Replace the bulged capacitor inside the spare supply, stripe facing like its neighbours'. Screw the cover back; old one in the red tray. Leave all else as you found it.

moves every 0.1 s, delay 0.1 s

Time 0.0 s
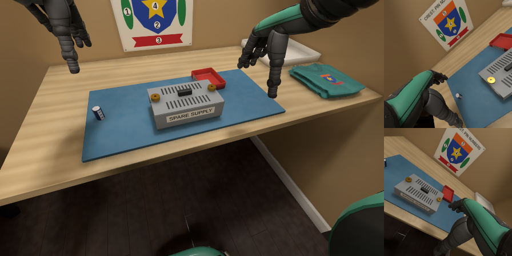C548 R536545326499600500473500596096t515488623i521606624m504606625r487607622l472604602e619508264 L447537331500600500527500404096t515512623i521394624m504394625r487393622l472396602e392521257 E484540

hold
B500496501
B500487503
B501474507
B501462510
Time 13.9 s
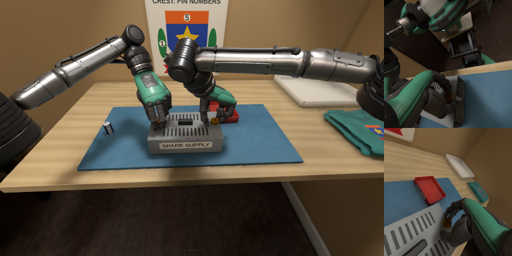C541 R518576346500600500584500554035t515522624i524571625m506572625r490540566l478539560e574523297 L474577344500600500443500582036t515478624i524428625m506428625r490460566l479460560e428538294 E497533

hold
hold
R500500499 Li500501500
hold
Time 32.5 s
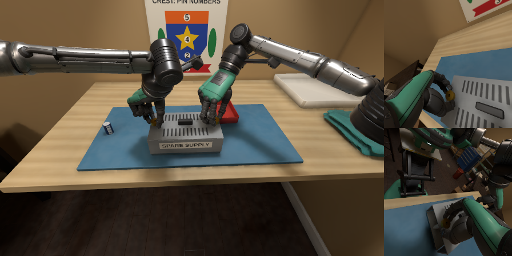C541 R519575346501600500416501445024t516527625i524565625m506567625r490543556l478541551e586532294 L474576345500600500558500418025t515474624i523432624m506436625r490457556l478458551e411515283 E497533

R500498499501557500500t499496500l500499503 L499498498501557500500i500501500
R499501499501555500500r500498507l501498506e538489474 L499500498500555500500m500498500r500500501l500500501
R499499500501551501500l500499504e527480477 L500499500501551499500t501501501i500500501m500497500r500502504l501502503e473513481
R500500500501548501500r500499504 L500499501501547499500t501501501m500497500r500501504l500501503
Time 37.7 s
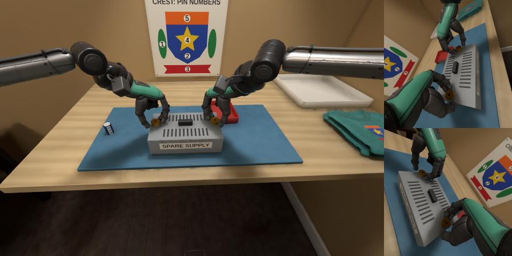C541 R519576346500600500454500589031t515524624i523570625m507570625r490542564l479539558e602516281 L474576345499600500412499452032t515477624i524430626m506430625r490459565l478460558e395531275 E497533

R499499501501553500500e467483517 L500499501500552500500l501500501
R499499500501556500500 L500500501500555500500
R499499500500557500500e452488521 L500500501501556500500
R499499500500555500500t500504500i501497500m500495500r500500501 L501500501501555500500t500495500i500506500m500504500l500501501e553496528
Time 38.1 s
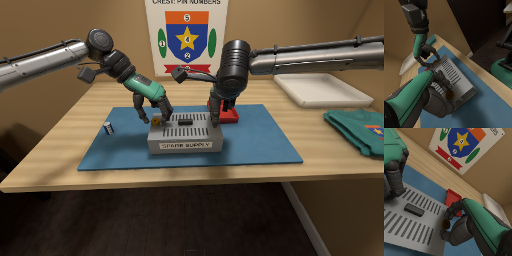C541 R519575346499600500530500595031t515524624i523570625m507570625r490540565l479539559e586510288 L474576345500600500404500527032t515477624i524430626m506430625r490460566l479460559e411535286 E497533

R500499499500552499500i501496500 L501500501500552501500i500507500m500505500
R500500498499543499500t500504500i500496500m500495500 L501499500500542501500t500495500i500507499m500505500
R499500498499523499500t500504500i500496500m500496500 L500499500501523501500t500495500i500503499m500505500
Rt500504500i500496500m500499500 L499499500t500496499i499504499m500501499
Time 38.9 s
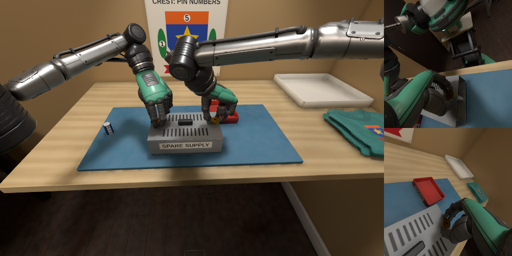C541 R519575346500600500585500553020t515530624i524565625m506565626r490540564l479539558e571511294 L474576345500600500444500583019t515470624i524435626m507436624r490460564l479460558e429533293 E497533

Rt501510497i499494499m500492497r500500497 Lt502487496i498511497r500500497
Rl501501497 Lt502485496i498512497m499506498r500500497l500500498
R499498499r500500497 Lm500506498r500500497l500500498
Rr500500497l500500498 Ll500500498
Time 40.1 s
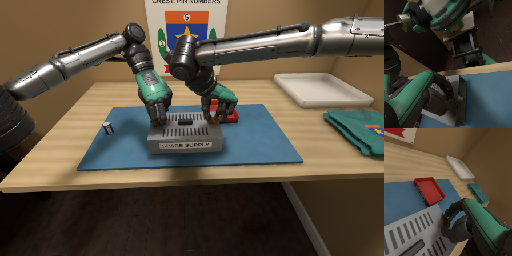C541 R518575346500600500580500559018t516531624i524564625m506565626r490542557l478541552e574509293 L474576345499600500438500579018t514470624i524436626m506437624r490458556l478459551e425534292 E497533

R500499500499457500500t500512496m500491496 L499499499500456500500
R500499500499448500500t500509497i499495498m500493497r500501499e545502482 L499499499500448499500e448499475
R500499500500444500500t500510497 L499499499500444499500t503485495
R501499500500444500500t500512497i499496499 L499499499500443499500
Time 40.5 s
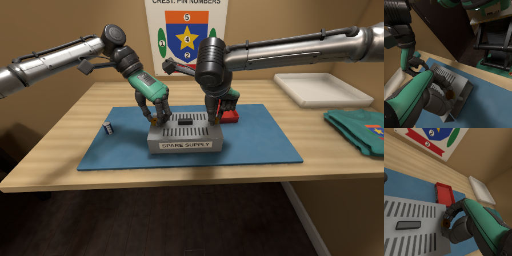C541 R519575346500600499526501597019t515529624i524563625m506564625r490543556l478542551e591511286 L474576345499600500403499523018t514470624i524436626m506437624r490457556l478458551e405533283 E497533

R501500500499447500500t501514496m500493497e536515481 L499500499500446499500e465488470
R501500500499451500500t501515495i499494498m500492497 L500500499500450498500t503486496i498511496m500504498
R500500500500453501500t500516495 L500500498500453499500
R500500500499455501500 L500500498500455499500
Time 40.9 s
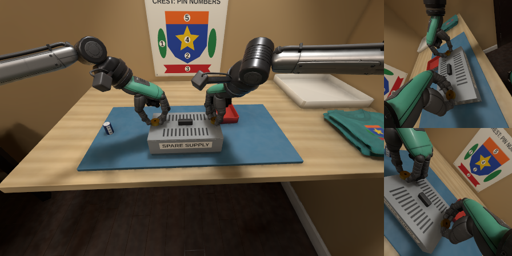C541 R519575346501600500451501587018t516530624i524563625m506564625r490543556l478542551e604518280 L474576345499600500414499449018t514470624i524437626m506437624r490457556l478458551e394528273 E497533

R500500500499456501500 L500500499500456500500t504485496m499505499
R500500500499455500500 L500500499500455500500
R500500500499454500500 L500501499500454500500e512494509
R500500500499451500500 L500501499500452500500
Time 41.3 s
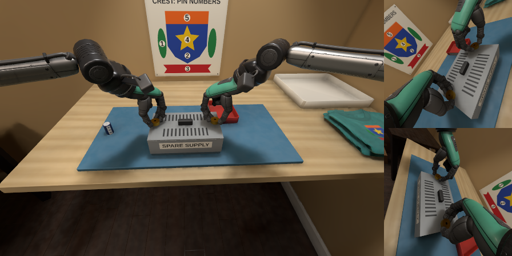C541 R519575346501600500408501540018t516530624i524563625m506564625r490543556l478542551e603526283 L474576345500600500464500407018t514470624i524436626m506437625r490457556l478458551e395523273 E497533

R500499500499447501500 L500501499500448501500
R500499500498444501500 L500501500500445501500e538487526
R499499500499443500500e449505528 L500501500499443501500e545484526
R499499499499444499500 L500501500499444501500
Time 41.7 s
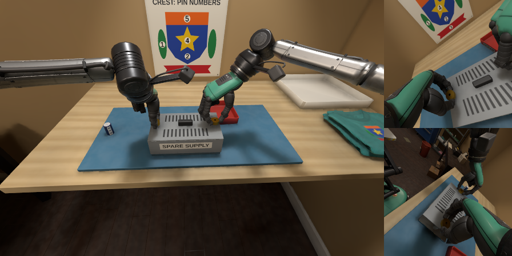C541 R519575347500600500407500464018t516530624i524564625m506564625r490543556l478542551e587531294 L474575345500600500540500408018t515470624i524437625m506438625r490457556l478458551e410518283 E497533

R499499499499447499500 L500501501500448501500e545495521
R499499499498461499500t499508498i499496499m500495498 L500501500500461501500t502491497i499506498m500502499e534495513
R499498499499483499500t500501500i500499500m500499500 L500500500499483501500t501499500i501500500m501500500
R499498499499506499500t500499500i500501500m500501500 L500501500499506500500t501500500i500498500m500499500
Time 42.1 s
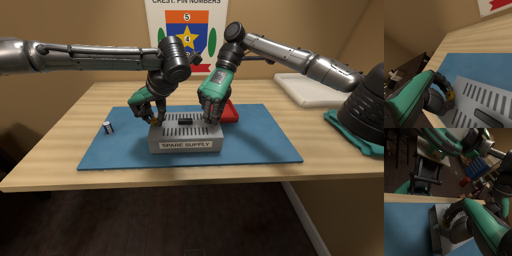C541 R519575346499600500447500415019t517530624i524564625m506564625r490543556l478542551e570531299 L474575345500600501587501451019t514471624i523437625m505438625r490457556l478458551e423516289 E497533

R499499499500525499500t500499500i500502500m500502500 L499501500500525500500t501501500i500498500m500498500
R499500499500538499500t500499500i500502500m500502500e541499488 L500500499500539500500t501501500i500497500m499497500e468497486
R500500499500548499500t500498500i500503500m500503500 L500500499499549500500t500502500i500497500m500497500
R501500498500555500500t500497500m500504500e553495476 L500500498500555500500t500504500i500495500m500495500r500502502l500501502e458504475
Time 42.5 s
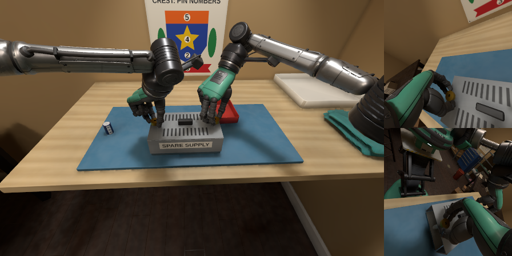C541 R519575346501600500418501443024t516527624i524566625m506566626r490543556l478542551e585531294 L474575345500600500560500420024t515474624i524434625m505435625r490457556l478458551e411516283 E497533

R500500498501557500500 L500499498500557500500m501495500r500502506l500501503
R500499498501555500500t500498500i500502500m500503500r500497503l500499501 L500499498500555500500i500497500r500500505l501503504
R500500499501552501500t499498500r500498506l501498505e528480476 L500499499501551499500m501498501r500501503l501501505e471514480
R500500500501548501500r500499505l500498504 L499499500501548499500r500500502l500500503
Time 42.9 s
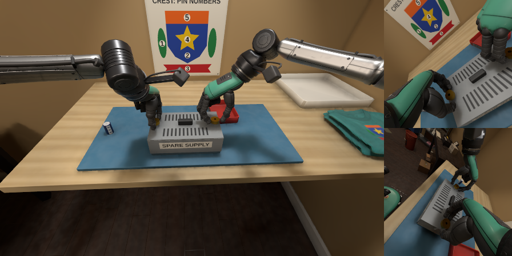C541 R519575346501600500402501521030t516524624i524569625m506570626r490541557l478541551e602526283 L474576344499600499483499401032t515477624i524430625m506430625r490459561l479461555e396521274 E497533

R500500500501546501500r500500503l501499506 L499498501500546499500l500500503
R500501500500545500500i500501500r500500502e501477492 L500500501500545499500r499500503
R500499501500544500500r500500502l501499504 L500499501500544499500t500499500
R499499501501546500500r500500502l500500502 L500499501500545499500r500500502l500500501
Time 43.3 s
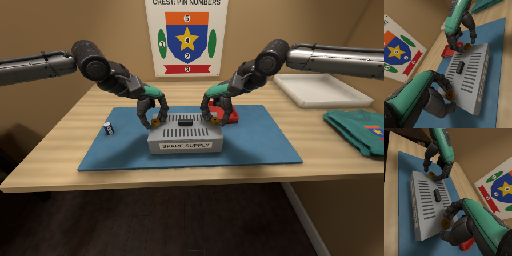C541 R519575346500600499437501577032t515523624i524570625m506571626r490540562l479539558e603516280 L474576345499600500425499434033t515478624i524430625m507430626r490459564l479461558e394527273 E497533

R499498501501548500500r500500502 L500499501500547499500r500500502
R499499500501551500500r500500502l500500501 L500500501501551500500
R500499500501555500500r500500502 L500500501501555500500
R499499500500557500500e455488521 L501500501500556500500
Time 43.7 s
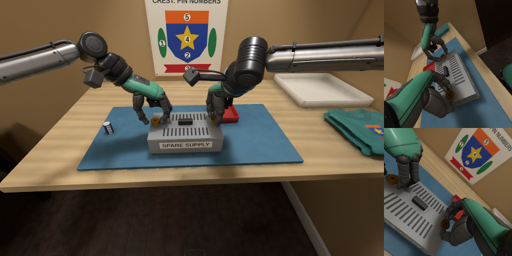C541 R519575346499600500503500600032t515523624i524570625m506571626r490540565l479539560e593510285 L474575345499600500400499500032t515477624i524430625m507430626r490459566l478461559e404534282 E497533

R499499500500556499500t500503500i499498500m500497500 L501500500500556500500t500497500i500503500m500503500e552497529
R499500499500553499500t500505500i499496500m500494500 L501500500501553501500t500495500i500505500m500506500
R499500498500547499500t500505500 L500500500501546501500t500495500
R499499498499526499500t500505500i500496500m500494500 L500499500500526501500t500495500i500505500m500505500
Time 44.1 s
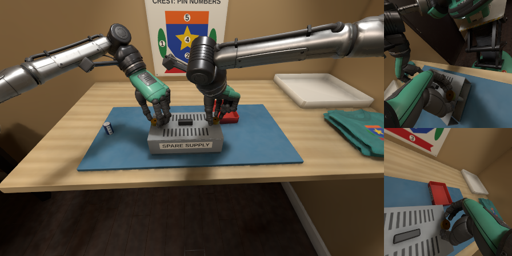C541 R519575347499600501574500567026t515526624i523568625m506567626r490540566l479539560e574509293 L474576345501600500430501572025t515473624i524433625m507434626r490459566l478461559e425534292 E497533

R499500499499503499500t500504500i500496501e494497500 L500499500500503502500t500499500i500501500m500501500
R500500499499482500500t499500500i500496500m500499499 L499499500500481502500t501493498i499503499m500504498r500500499l501500499e480497493
R500500499499466500500t500504499i500500499m500497499 L499500499500466501500t501487496i499506498m499507497r500500497l501500497
R501500499500454500500t500511497i500498499m500494498r500500498l500500498 L499499499500454500500t502484495i499508498m499508497
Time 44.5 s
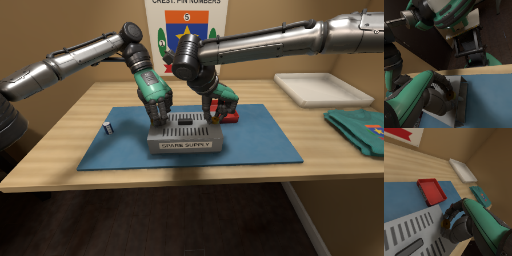C541 R519575346500600500571500570022t516528625i523564626m506565626r490540566l479539560e578508291 L474575345500600500427500569020t515470624i524434625m507436625r490459565l479461559e420533290 E497533

R501500499500447500500t501518495i499495498m499491497r500500497l501500497e547505482 L499499499500447500500t503484496i499509498m499508497r500500497e447500473
R501500500499445500500t500518494 L500499499500444500500t503485496r500500497l501499498
R502500500499445500500i499494498m500491496r500500497l501501497e543514480 L500499499500444500500l501499498e458490469
R502500500500447500500r500500497 L500500499500447499500r500500497l500499498
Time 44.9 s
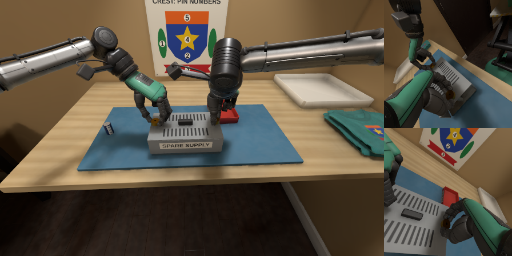C541 R519575346501600499502501600018t517530624i523563625m506563625r490540563l479539557e596512283 L474576345499600500400499499018t513469624i524436625m506437625r490460562l479460555e400532279 E497533

R502500501500451501500l500500498 L500500499501450499500
R502500501499454501500t498517495r500500497l500500498 L500500499501453499500t504485495r500499497l500500498
R502500501499455501500e509516498 L501500499500455499500e494480490
R501500501499456501500m499491497r499501497l500501498 L501501499500456500500i498509497r500499497l500499498
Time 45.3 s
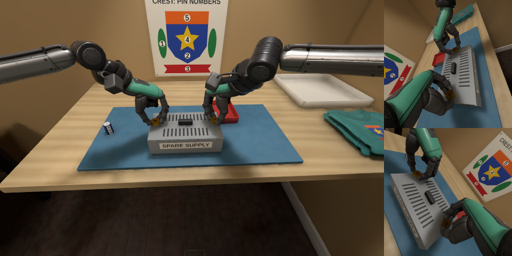C541 R519575346501600500435501576018t517530624i523563624m507564625r491540559l479540554e604519280 L474576345500600500426499433018t513469624i524435625m506437625r490459559l479460553e393525272 E497533

R501500501499455501500e500511503 L501501499500455500500e506490504
R501500501499453501500e488525516 L501501499500453500500
R500500501499450500500r500501499l500501498 L500501499500450500500r500499499l500499499
R500500502498447500500 L501501500500447501500
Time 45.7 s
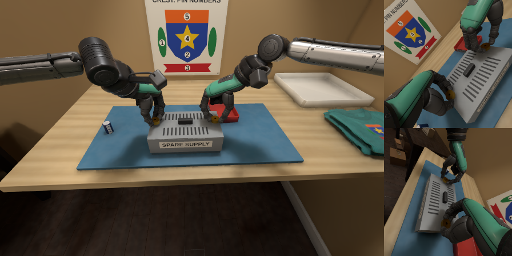C541 R519574346501600500402501519018t517530624i523563624m506564625r490541557l478541553e600528286 L474575344500600500484500401018t514469624i524435625m506437625r490458557l478459552e399520275 E497533

R500500501498444501500e456510528 L500501500500444501500
R499499501499443501500t497517495r500501499 L500501501500443501500
R499499501499445500500e443500523 L500501501500445501500e547493524
R498499500499449500500t497516495 L500501501500449501500t503486496m500506498r499499500
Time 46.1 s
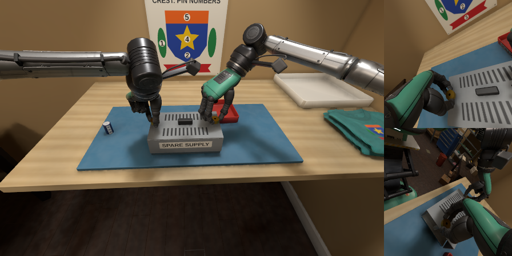C541 R519574346500600501419501442018t516530624i523563624m506564625r490542556l478541551e580531296 L474575345501600500561499421018t514469624i523436625m506438625r490458556l478458551e416517286 E497533

R498499500499465500500t499507498i500497499m500495498 L499500501500465501500t502493498i499504499m500503499e532495511
R498499500498487500500t501500500i500501500m500499500 L499501501500487501500t501500500i500499500m500499500r500501500
R498499499499510499500t501499500m500501500 L499501500500510501500t500501500r501501500
R498500499500528499500t500499500i500502500m500502500e530499492 L499501500500528500500t501501500i500498500m500498500
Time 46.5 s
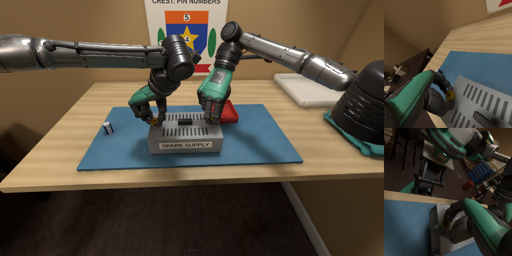C541 R519575346500600500446500416021t517528625i524564625m506564626r490542556l478541551e572531299 L474575345500600500586500449020t514471624i523435625m505437625r490458556l478458551e422515288 E497533

R499500500500542500500t500499500i500502500m500503500 L500500500501542500500t500501500i500497500m500497500
R500499499500551500500t500497500i500504500m500504500e552498480 L500499499501551500500t500502500i500496500m500496500e458501478
R500500499500555500500t499496500i500506501m500505500r500498503l500499501 L500499499500555500500t500504500m500494500r500502502l500501501
R500500499501557500500r500498506l501498505e547491473 L500498499500556499500i500498500r499501506l501502505e457510475
